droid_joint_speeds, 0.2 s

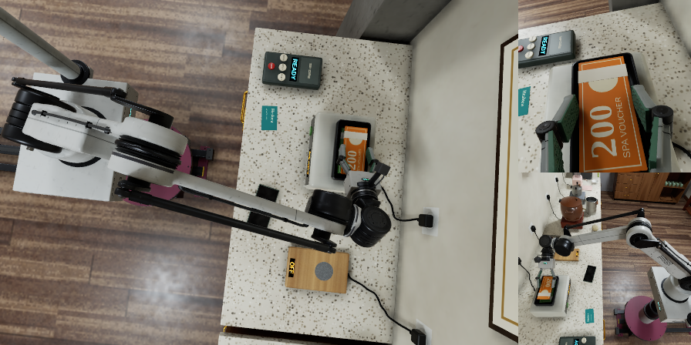R joints 11 58 116 54 99 83, 863 33 179, 0 81 -58, 100 0 0, 63. Torso joints 349. Base. Camera 592 -135 1039, 1 9 -100, 99 11 1

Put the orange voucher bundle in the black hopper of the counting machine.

[-0.02, 0.05, 0.09, -0.04, -0.02, 0.00, 0.57, 0.000, 0.000, 0.000, 0.00]
